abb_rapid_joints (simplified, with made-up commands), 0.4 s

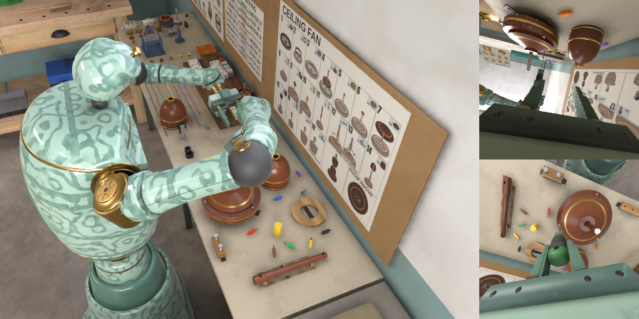R joints 127 26 -116 107 136 -87 63, 448 -108 229, 0 -3 -100, -55 83 -2, 31. L joints 51 57 -51 94 154 -67 -61, 499 178 184, 10 -95 -30, 99 10 0, 55. Torso joints 311. Base. Camera 104 -901 1103, 25 67 -70, 93 -36 -1
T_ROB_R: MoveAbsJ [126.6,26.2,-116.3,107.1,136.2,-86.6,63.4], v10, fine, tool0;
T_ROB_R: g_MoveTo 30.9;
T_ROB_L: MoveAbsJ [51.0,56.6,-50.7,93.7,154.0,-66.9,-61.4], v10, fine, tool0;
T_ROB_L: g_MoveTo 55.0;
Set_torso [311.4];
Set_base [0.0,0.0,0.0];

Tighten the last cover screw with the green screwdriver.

T_ROB_R: MoveAbsJ [134.9,21.0,-127.9,107.0,140.0,-75.5,107.9], v150, fine, tool0;
T_ROB_R: g_MoveTo 21.5;
T_ROB_L: MoveAbsJ [51.1,56.5,-50.7,93.6,153.9,-66.9,-61.3], v10, fine, tool0;
Set_base [0.1,-0.1,0.0];
